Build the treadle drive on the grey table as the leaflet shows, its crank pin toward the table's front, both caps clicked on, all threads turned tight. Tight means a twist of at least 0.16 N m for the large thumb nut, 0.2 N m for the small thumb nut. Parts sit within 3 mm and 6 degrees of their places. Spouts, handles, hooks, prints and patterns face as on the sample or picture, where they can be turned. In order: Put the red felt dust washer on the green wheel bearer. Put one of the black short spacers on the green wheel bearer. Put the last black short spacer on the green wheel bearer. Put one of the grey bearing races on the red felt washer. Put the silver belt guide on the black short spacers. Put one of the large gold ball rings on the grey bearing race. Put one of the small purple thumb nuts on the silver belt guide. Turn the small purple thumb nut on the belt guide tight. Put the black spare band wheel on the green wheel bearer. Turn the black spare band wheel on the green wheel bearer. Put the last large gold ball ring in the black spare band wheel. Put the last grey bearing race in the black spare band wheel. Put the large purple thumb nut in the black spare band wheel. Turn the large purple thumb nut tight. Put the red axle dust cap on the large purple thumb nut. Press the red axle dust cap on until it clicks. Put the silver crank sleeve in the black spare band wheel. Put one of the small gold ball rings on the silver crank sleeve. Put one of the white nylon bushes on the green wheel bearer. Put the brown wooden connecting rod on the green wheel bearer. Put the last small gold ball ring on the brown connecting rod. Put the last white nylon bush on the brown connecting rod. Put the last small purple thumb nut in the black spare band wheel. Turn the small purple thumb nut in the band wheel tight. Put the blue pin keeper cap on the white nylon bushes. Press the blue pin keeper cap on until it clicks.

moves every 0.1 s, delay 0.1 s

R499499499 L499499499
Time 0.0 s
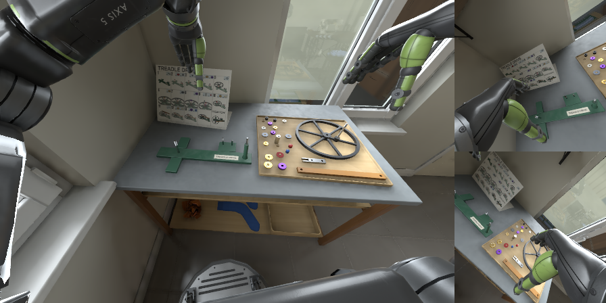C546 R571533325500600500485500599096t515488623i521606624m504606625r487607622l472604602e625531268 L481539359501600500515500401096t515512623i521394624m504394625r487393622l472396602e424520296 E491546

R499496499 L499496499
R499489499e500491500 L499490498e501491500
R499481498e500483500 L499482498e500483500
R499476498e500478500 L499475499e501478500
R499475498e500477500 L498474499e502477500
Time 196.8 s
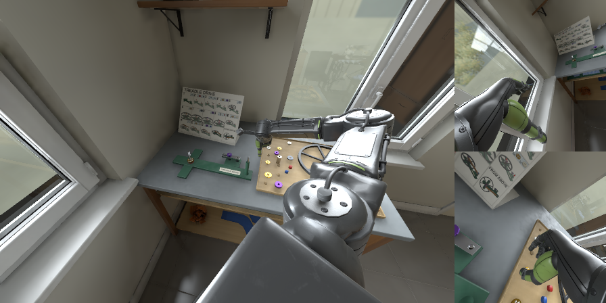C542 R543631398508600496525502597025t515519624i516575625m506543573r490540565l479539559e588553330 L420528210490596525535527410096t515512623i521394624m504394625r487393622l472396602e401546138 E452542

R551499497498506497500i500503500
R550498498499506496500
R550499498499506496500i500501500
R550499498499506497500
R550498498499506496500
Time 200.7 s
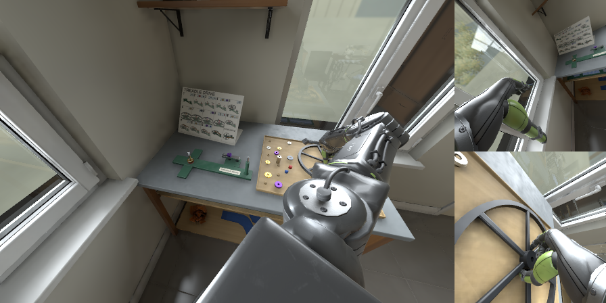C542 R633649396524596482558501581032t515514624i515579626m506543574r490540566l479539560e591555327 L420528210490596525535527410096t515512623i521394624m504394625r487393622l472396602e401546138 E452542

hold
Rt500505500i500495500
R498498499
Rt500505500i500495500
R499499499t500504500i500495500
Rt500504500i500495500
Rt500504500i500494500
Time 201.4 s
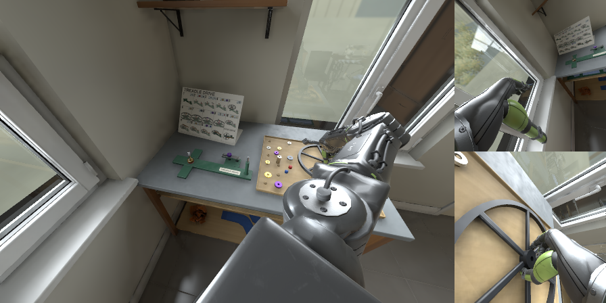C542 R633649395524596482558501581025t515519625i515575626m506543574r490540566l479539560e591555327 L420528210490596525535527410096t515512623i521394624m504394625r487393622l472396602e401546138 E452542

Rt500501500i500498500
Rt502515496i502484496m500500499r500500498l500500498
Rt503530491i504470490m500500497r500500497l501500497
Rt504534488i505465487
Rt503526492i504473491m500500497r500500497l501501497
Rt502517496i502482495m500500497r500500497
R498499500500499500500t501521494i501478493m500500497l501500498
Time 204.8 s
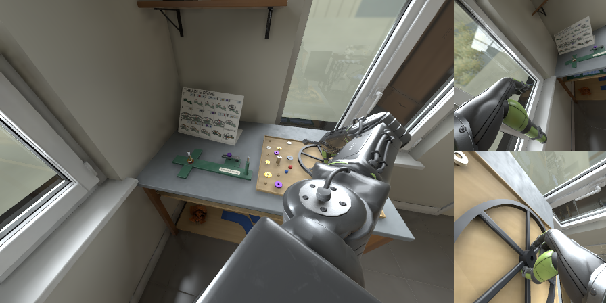C542 R633649395524596483558500582021t515523624i515572625m506545562r490543556l478542551e591554327 L420528210490596525535527410096t515512623i521394624m504394625r487393622l472396602e401546138 E452542

Rt501519495i502479494e499498502
R498496501t502523493i503476493
Rt503528491i504472491
R498495500t503531489i505469489
Rt503535487i505466486
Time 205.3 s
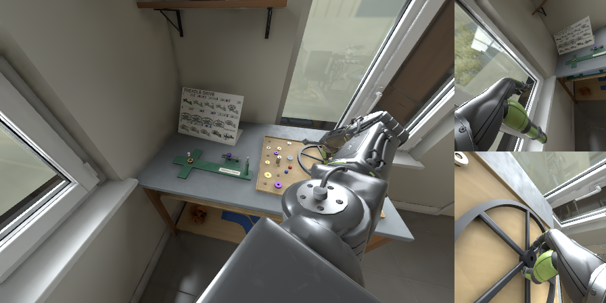C542 R633650395524596482558501582021t515522624i515571625m506545562r490543556l478542551e590554327 L420529210490596525535527410096t515512623i521394624m504394625r487393622l472396602e401546137 E452542

R497495501t503538485i504462484
hold
Ri505462484r500501500
R498495500
hold
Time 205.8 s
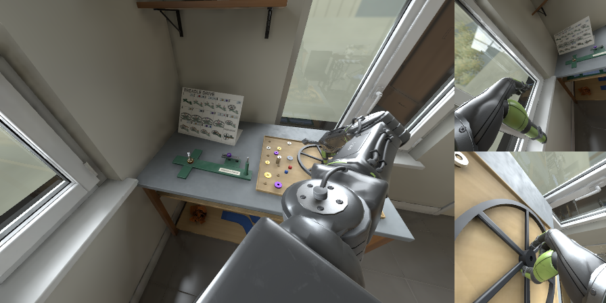C542 R633649395524596483558501582020t516523624i516571625m506545562r490543556l478542551e590554326 L420528210490596525535527410096t515512623i521394624m504394625r487393622l472396602e401546137 E452542

hold
hold
R499496499
R498498499
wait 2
R498497499t504534487i505465486
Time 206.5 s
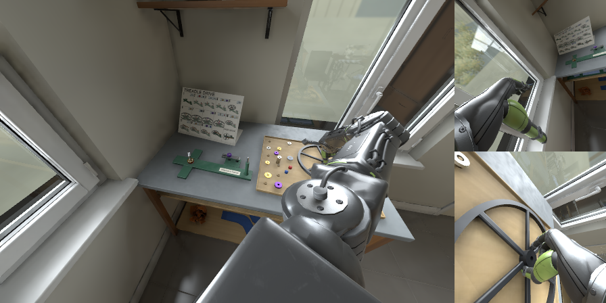C542 R633650395524596483558500582020t515523624i515571625m506545562r490543556l478542551e590554327 L420529210490596525535527410096t515512623i521394624m504394625r487393622l472396602e401546137 E452542

R498496499t505537485i506462484
R499495499t504537485
R499494499
R499493499
R499492499
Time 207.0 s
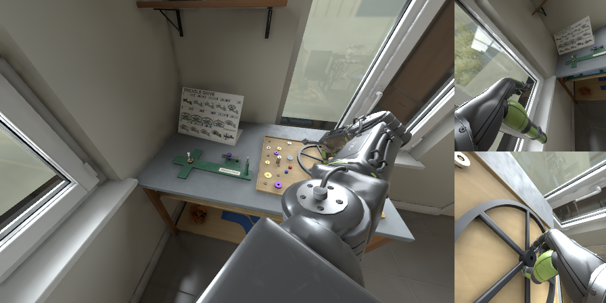C542 R632649395524596483557501582020t515523624i515571625m506545562r490543556l478542551e591554326 L420528210490596525535527410096t515512623i521394624m504394625r487393622l472396602e401546136 E452542

R499491499
R498490499
R498489499
R498488500
R498488500
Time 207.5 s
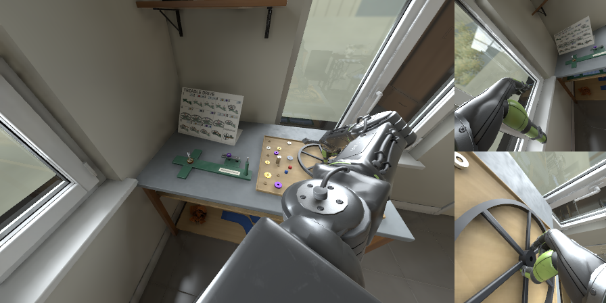C542 R632648395524596483557501582020t517523624i515571625m506545562r490543556l478542551e591553324 L419528210490596525535527410096t515512623i521394624m504394625r487393622l472396602e401546136 E452542

R497483500
R497481500t500538484
R498482499
R498483499
R498478499
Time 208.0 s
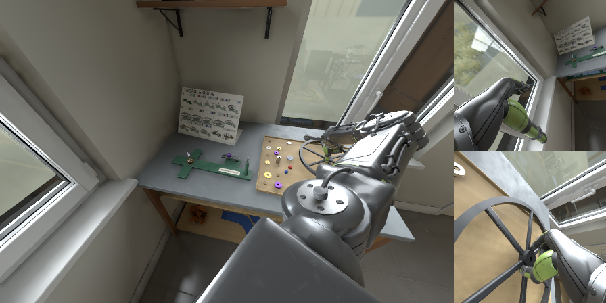C542 R632642395524596483557501582020t518523624i514571625m506545562r490543556l478542551e594551321 L419528210490596525535527410096t515512623i521394624m504394625r487393622l472396602e401546136 E452542

R498473499500501500500
R498466499
R497459500
R496454499t499538484
R493452500
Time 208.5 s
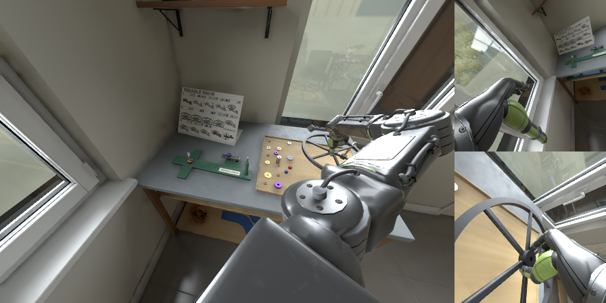C542 R632626395523596483558501581020t517523624i514571625m506545562r490543556l478542551e599545313 L419528210490596525535527410096t515512623i521394624m504394625r487393622l472396602e401546136 E452542

R486454501
R478459501
R470468502
R469478502500499500500
R473486502500495500500t500538484i507462483
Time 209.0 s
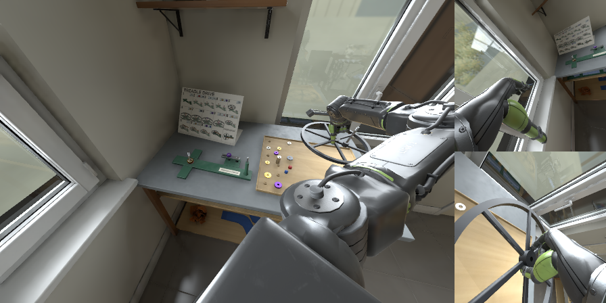C542 R621609395524596483557501582020t516523624i514571625m506545562r490543556l478542551e601540309 L419528210490596525535527410096t515512623i521394624m504394625r487393622l472396602e401546136 E452542

R481491500500491500500
R481493500500490500500
R474494500500490500500
R464494501500490500500
R457494501500490500500
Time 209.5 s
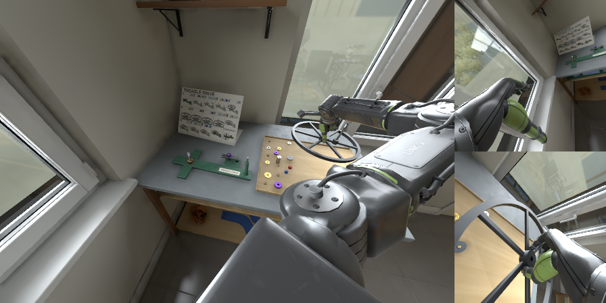C542 R608609396526596487542501591020t513523624i516571625m506545562r490543556l478542551e601539307 L419528210489596525535527410096t515512623i521394624m504394625r487393622l472396602e401546136 E452542

R454494502500490500500
R455494502500490499500
R455493501500491500500
R455494501500491500500
R456494501500490500500
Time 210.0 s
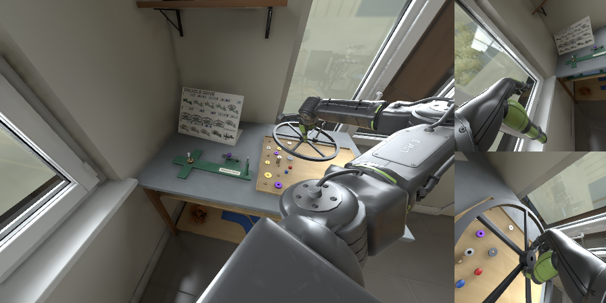C542 R585609396529596492524500597020t513523624i516571625m506545562r490543556l478542551e600539311 L420528210490596525535527410096t515512623i521394624m504394625r487393622l472396602e401546136 E452542

R455494501500490500500
R455493501500490500500
R456494501500490500500
R456494500500491500500
R456494500500491500500t504538485
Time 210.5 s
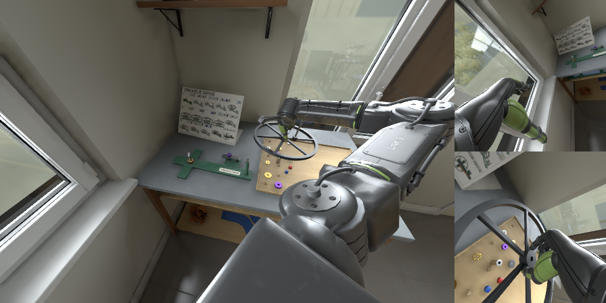C542 R564609397529596497507501600020t513523624i516571625m506545562r490543556l478542551e597542316 L420529210490596525535527410096t515512623i521394624m504394625r487393622l472396602e402546136 E452542

R456493501500490500500
R456493501501490500500
R455493500501490500500
R456494499500490500500
R456493500500490500500
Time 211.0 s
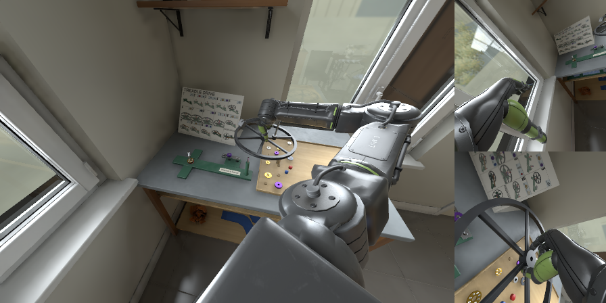C542 R540609398529596503488501599020t514523624i516571625m506545562r490543556l478542551e591547325 L420529210490596525535527410096t515512623i521394624m504394625r487393622l472396602e402546136 E452542

R457493500500491500500
R457493500501491500500
R456493500501490500500
R456493500501490500500
R457493499500490501500
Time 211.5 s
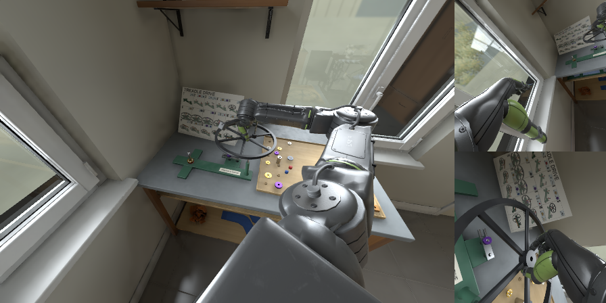C542 R515609399528595509468500595020t514523624i516571625m506545562r490543556l478542551e578556337 L420529210490596525535527410096t515512623i521394624m504394625r487393622l472396602e402546136 E452542

R457493499500490500500
R457493499501490500500t504538484
R457493499501490500500
R458493499501490500500
R458493499501490501500e470507512
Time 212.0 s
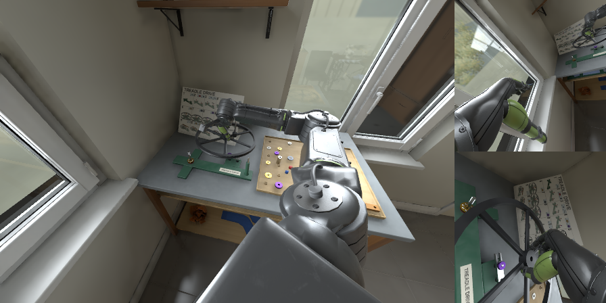C542 R494609399526595513452501588020t515523624i516571625m506545562r490543556l478542551e567563343 L420529210490596525535527410096t515512623i521394624m504394625r487393622l472396602e402546136 E452542

R457493499500491501500e469506511
R457492499500491500500e470505509
R457493499501490500500e468504508
R458493499501490500500e468505506
R459492498501490500500e470504504
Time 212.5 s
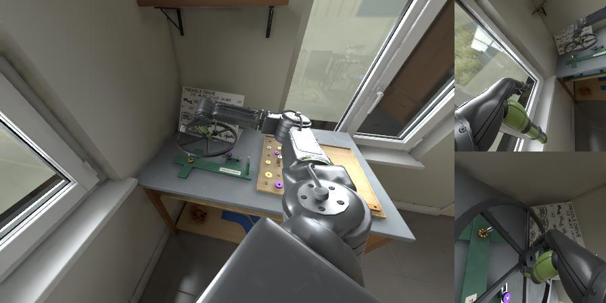C542 R471609400524596518437501578020t516523624i516571625m506545562r490543556l478542551e550566349 L420528210490596525535527410096t515512623i521394624m504394625r487393622l472396602e402546137 E452542

R468492498501489501500e477501503
R476494498501489501500e484500502
R476500499501492500500e480503501
R470506498500495500500e472506500
R475512498e476506499
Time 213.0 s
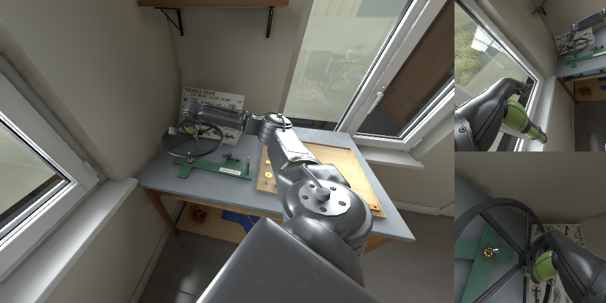C542 R454611401520596522424500565020t516523624i516571625m506545562r490543556l478542551e537568350 L420528210490596525535527410096t515512623i521394624m504394625r487393622l472396602e402546137 E452542

R485515498e486507498
R495508498e493504499
Re497500500
hold
hold
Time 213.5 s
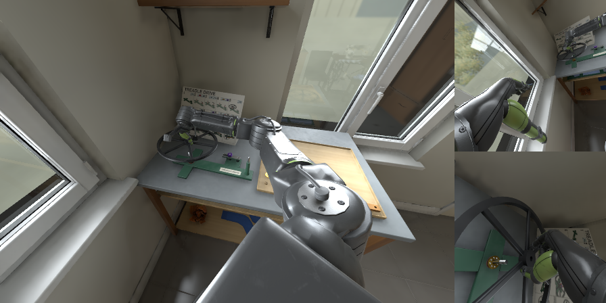C542 R448618401519596522424501565020t516523624i516571625m506545562r490543556l478542551e531571350 L420528210490596525535527410096t515512623i521394624m504394625r487393622l472396602e402546137 E452542

hold
hold
hold
R501492497
R501491497
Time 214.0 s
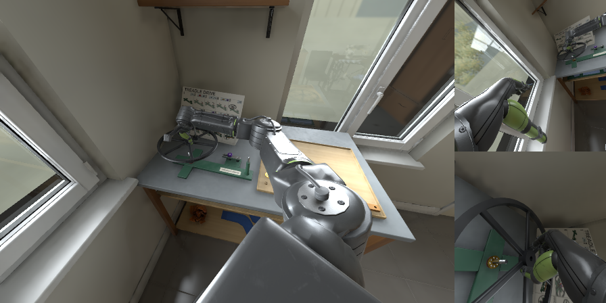C542 R448618401519596522424501565020t516523624i516571625m506545562r490543556l478542551e531571350 L420528210490596525535527410096t515512623i521394624m504394625r487393622l472396602e402546137 E452542

hold
hold
R499493497501500500500
R499496497
R500501497
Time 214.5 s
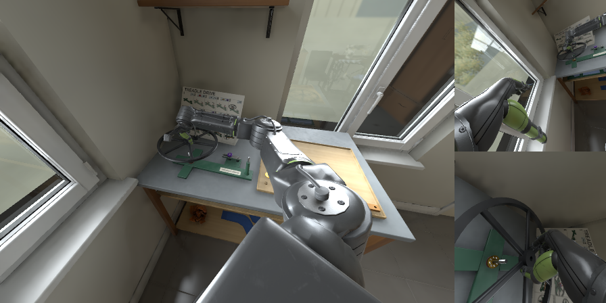C542 R448618401519596522424500565020t516523624i516571625m506545562r490543556l478542551e531571350 L420528210490596525535527410096t515512623i521394624m504394625r487393622l472396602e402546137 E452542

R500502498
hold
R500493498
hold
hold
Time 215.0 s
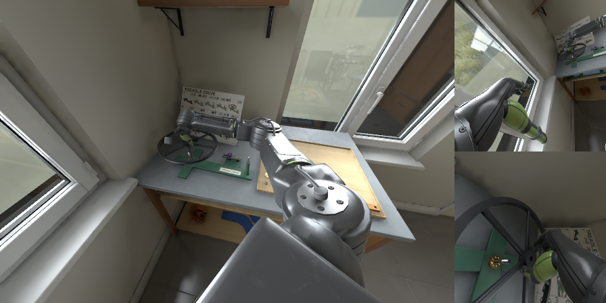C542 R448620400519596522424500565020t516523624i516571625m506545562r490543556l478542551e531572349 L420528210490596525535527410096t515512623i521394624m504394625r487393622l472396602e402546137 E452542

R500493498
hold
hold
hold
hold
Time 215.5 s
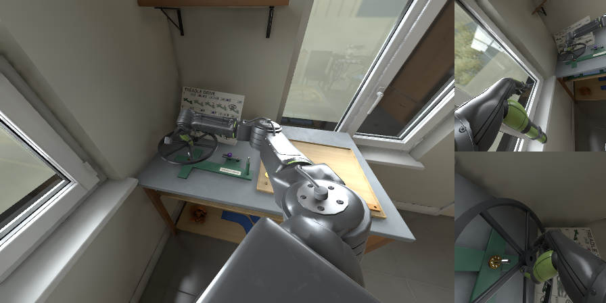C542 R448620401519596522424500565020t516523624i516571625m506545562r490543556l478542551e531572349 L420528210490596525535527410096t515512623i521394624m504394625r487393622l472396602e402546137 E452542

hold
hold
hold
R501492498
hold
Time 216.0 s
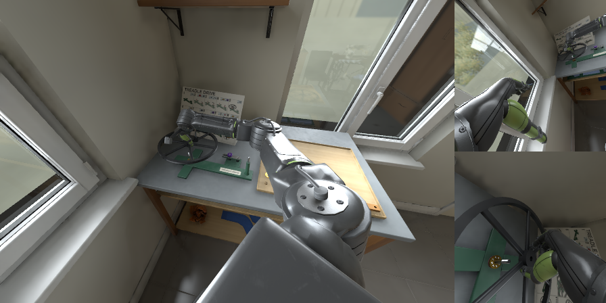C542 R448620401519596522424500565020t516523624i516571625m506545562r490543556l478542551e531572349 L420528210490596525535527410096t515512623i521394624m504394625r487393622l472396602e402546137 E452542

hold
hold
R499495493501500500500
R499497488502500499500
R499498485503500498500
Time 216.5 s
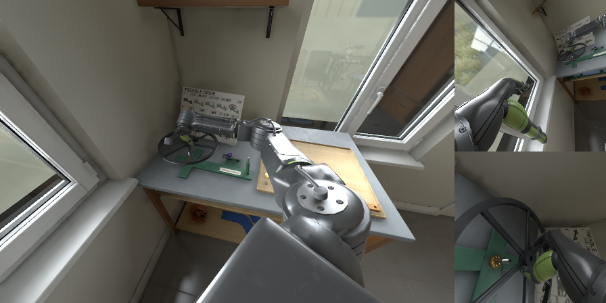C542 R448621398520595523424500565020t516523624i516571625m506545562r490543556l478542551e531573349 L420528210490596525535527410096t515512623i521394624m504394625r487393622l472396602e402546137 E452542

R499497486503500498500
R499497487503500499500
R499498488503500499500
R500499490502500499500
R500499493501500499500
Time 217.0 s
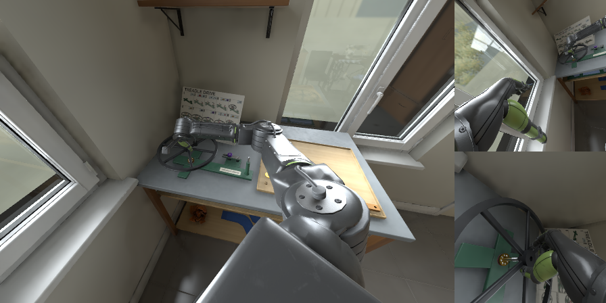C542 R448624393522593528424499565020t517523624i516571625m506545562r490543556l478542551e532575349 L420528210490596525535527410096t515512623i521394624m504394625r487393622l472396602e402546137 E452542

R500499496501500499500
R500497499
R500496500
R500495501
R500496500
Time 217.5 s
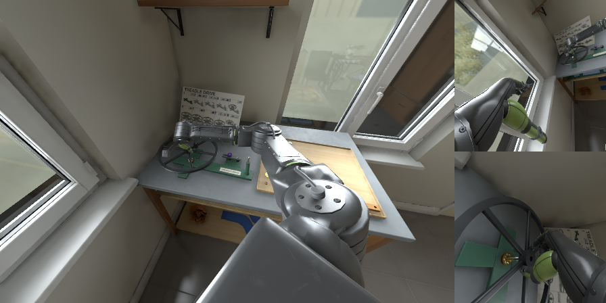C542 R448626393523593528424499565020t517523624i516571625m506545562r490543556l478542551e532575349 L420528210490596525535527410096t515512623i521394624m504394625r487393622l472396602e402546137 E452542

R501496499
R500497498
R500497497
R500496497
hold
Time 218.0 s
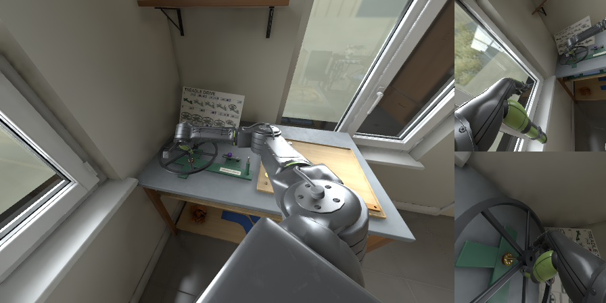C542 R448628393523593528424499565020t517523624i516571625m506545562r490543556l478542551e532576348 L420528210490596525535527410096t515512623i521394624m504394625r487393622l472396602e402546137 E452542

hold
R500499498
R500505498
R500509498
R500509498
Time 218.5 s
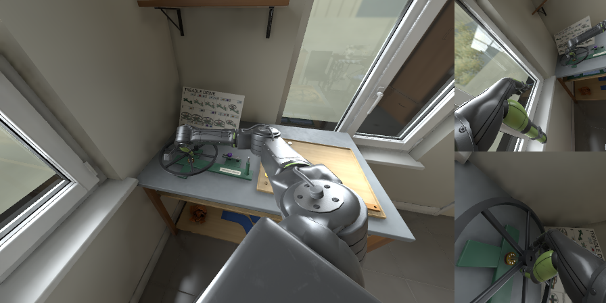C542 R448632394523593528424499565020t517523624i516571625m506545562r490543556l478542551e531578348 L420528210490596525535527410096t515512623i521394624m504394625r487393622l472396602e402546137 E452542

R500509498
R501512497e497504499
R500510499e497503499
R500503498e498502499
R501501498e499502499
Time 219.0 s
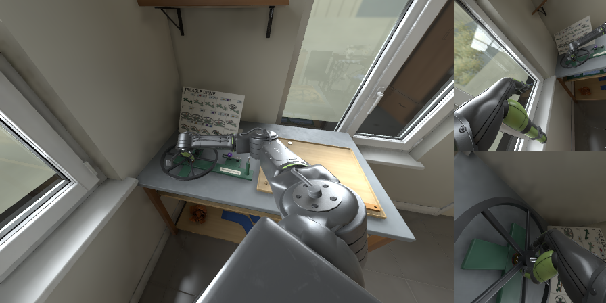C542 R448638394523593528424499565021t517522624i516570625m506545561r490543556l478542551e530580347 L420528210490596525535527410096t515512623i521394624m504394625r487393622l472396602e402545137 E452542

R501502498e499502499
R502502498i505464484e500501500
Re500501500
hold
hold
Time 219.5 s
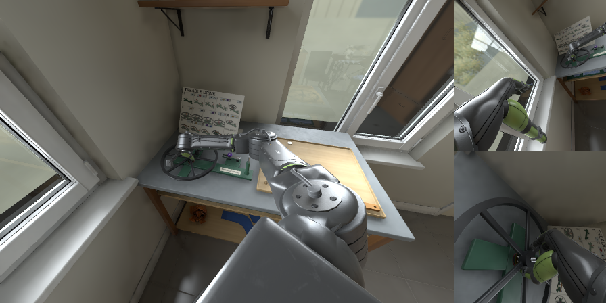C542 R448639394523593529424499565021t516522624i517570625m506546560r490543556l478542551e529581348 L420528210490596525535527410096t515512623i521394624m504394625r487393622l472396602e402545138 E452542

R501503499t502530491i503472490m500500502
R500500499500500500500t501511498i501490498m500500501
R500498498t500499500i500502500m500500501
Rt501498500i500504500
Rt500495500i500506500
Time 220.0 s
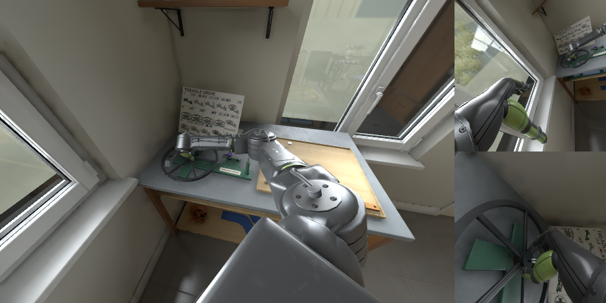C542 R447639394524593529424499565023t516520625i517571625m506546561r490543556l478542551e529581348 L420528210490596525535527410096t515512623i521394624m504394625r487393622l472396602e402546138 E452542

Rt500490499i499511500m500499505r500498504l500498504
R501498500t499493500i499507500l500499503
R501496500t499497500i498503500m500498508r500498507l501498506
R501492500t499501500i499499500m500499506r500500504
R501488500m500500505r500500504l500500503
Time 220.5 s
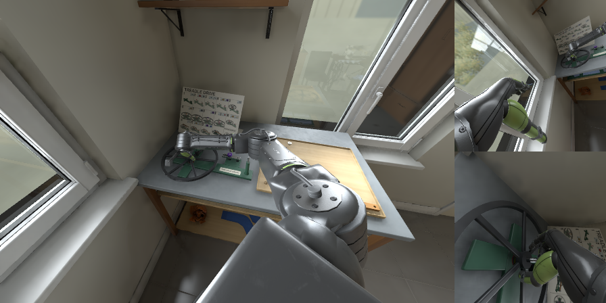C542 R447637394523593529424499565034t515513624i515580625m506544568r490541562l479539557e529580348 L420528210490596525535527410096t515512623i521394624m504394625r487393622l472396602e402546138 E452542

R501481500m500500507r500500502l500500502
R501475499t500501500m500500505r500500502l500500502
R500468499r500500502e501484505
R500464500
R500463500500501500500r500499501
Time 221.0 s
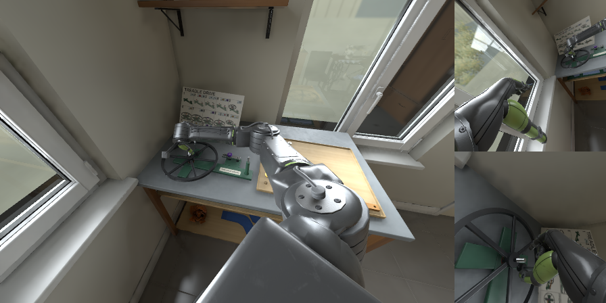C542 R447622394523593529424499565033t515514624i515579626m506544575r490541565l478539559e530574350 L420528210490596525535527410096t515512623i521394624m504394625r487393622l472396602e402546138 E452542

R501466500
R501471499
R501479500
R500488500
hold
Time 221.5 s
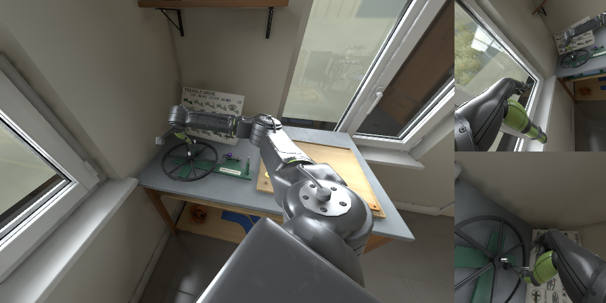C542 R447610394524593529425499566033t515514624i515579626m506544575r490540566l478539559e530569351 L420528210490596525535527410096t515512623i521394624m504394625r487393622l472396602e402546138 E452542

hold
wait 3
R502501500
R502501501
hold
hold
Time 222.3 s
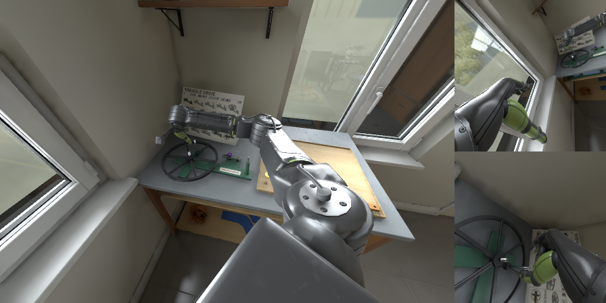C542 R447610394524593529424499566033t515514624i515579626m506544575r490540566l478539559e530569351 L420528210490596525535527410096t515512623i521394624m504394625r487393622l472396602e402546138 E452542

R501499499
hold
R501494499
R501489500
R501490500
hold
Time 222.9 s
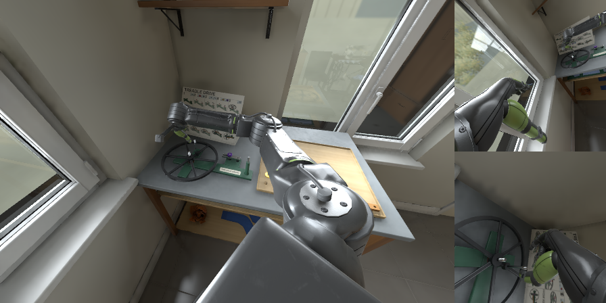C542 R447608394524593529425499566033t515514624i515579626m506544575r490540566l478539559e530569351 L420528210490596525535527410096t515512623i521394624m504394625r487393622l472396602e402546138 E452542

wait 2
Ri500501500
Rt500496501i501506501m500500508
Rt500487501i504514501m499508528
Rt500479500i505522499m499536546
Rt500478498i506520498m500560541
Ri503510499m501547524
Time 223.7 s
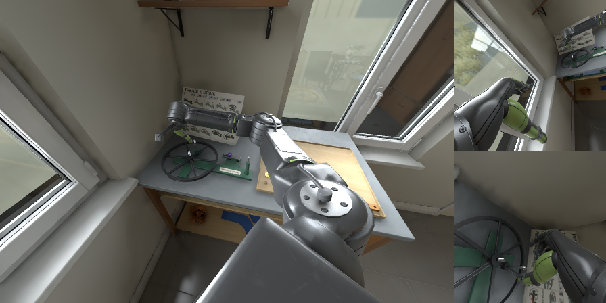C542 R447607394524593529425499566066t515498625i519597626m505561613r490540566l478539559e530568351 L420528210490596525535527410096t515512623i521394624m504394625r487393622l472396602e402546138 E452542

Ri504505499m501529504
Rm501512499
hold
R502499500499500501500t500509502i500489501m500490500
R504498502498501502500t500511501i500488501m500488500
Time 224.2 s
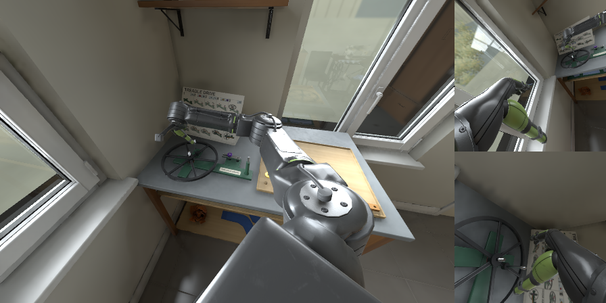C542 R447607394524593529424499566096t515488623i524605624m507605625r490540566l478539559e530568351 L420528210490596525535527410096t515512623i521394624m504394625r487393622l472396602e402546138 E452542

R507498505496502504500t500515501i500487500m500488500
R510499508493502507500t500511500i500490500m500488500
R513499511491503509500t500511500i500489500m500488500
R515499512490504509500t500512500i500488500m500488500
R514499511490504509500t500511500i500489500m500488500
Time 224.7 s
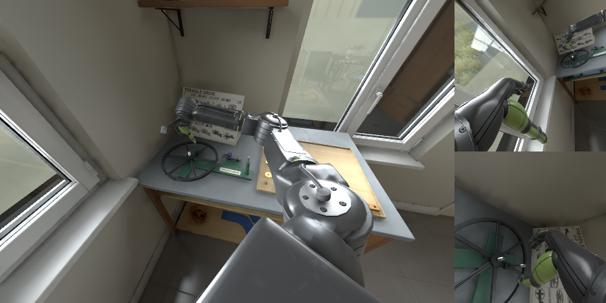C542 R451607397515597518427499568066t515505625i524587626m506586626r490540566l478539559e535568351 L420528210490596525535527410096t515512623i521394624m504394625r487393622l472396602e402546138 E452542

R510498508491503509500t500510500i500488500m500488500
R508499506493503507500t500509500i500488500m500488500
R507501505494502505500t500509500i500488500
R507503505496502504500t500510500i500494500m500494500
R506507504t500502499i500498499m500497499
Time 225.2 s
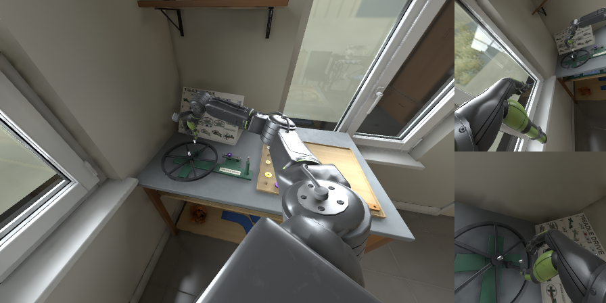C542 R456608402501600501431500573030t515522625i524566626m506568626r490540566l478539559e541569351 L420528210490596525535527410096t515512623i521394624m504394625r487393622l472396602e401546138 E452542

R504509502t501513497i499492498m500491498r500500498l501500499
Rt500502500i500498500m500499500r500500501l501500500
Rt501513497i499494499m500495498r500500499l500500499
Rt499497501i501503501m500503501r500500501l500500501
Rt499498501
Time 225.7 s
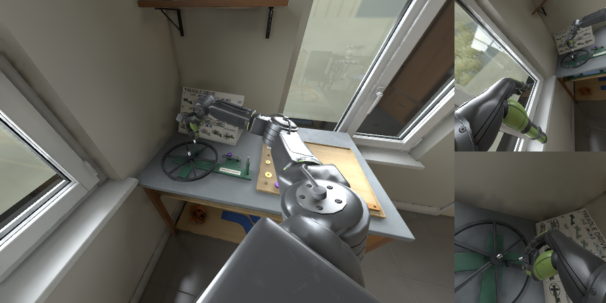C542 R457611403500600500432500573013t516533623i523561625m506561624r490540565l479539559e541570350 L420528210490596525535527410096t515512623i521394624m504394625r487393622l472396602e401546138 E452542

Rt499495502
hold
R500499499
hold
hold
R500498499
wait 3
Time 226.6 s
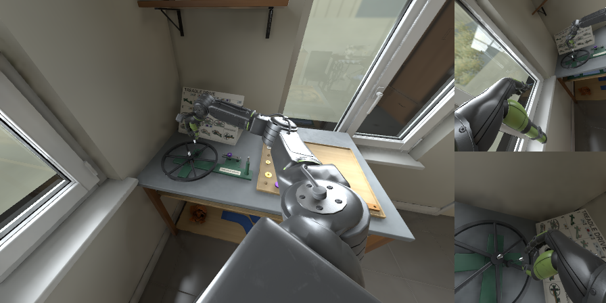C542 R457610403500600500432500573020t515529625i524564625m506564625r490540566l479539560e541570350 L420528210490596525535527410096t515512623i521394624m504394625r487393622l472396602e401546138 E452542

R499505500
R498510501
R499512501499500500500
R500511501
R501510500
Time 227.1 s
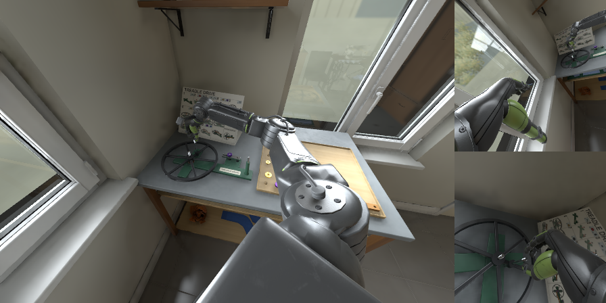C542 R456615403500600499432501573020t515529625i524564625m506564625r490540566l479539560e540571350 L420528210490596525535527410096t515512623i521394624m504394625r487393622l472396602e401546138 E452542

R501509499e501500500
R501505499
hold
hold
Rt500506500i500495500m500495500
hold
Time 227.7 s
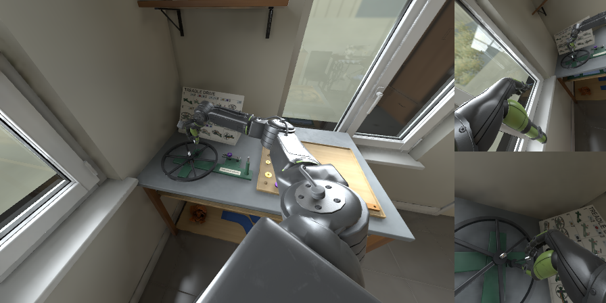C542 R456618403500600499432500573020t515529625i524564625m506564625r490540566l479539560e540572350 L420528210490596525535527410096t515512623i521394624m504394625r487393622l472396602e401545138 E452542

Rt500506500i500494500m500495500
Rt500506500i500494500m500495500
Rt500505500i500494500m500495500
Rt500505500i500494500m500495500
Rt500505500i499495500m500499500
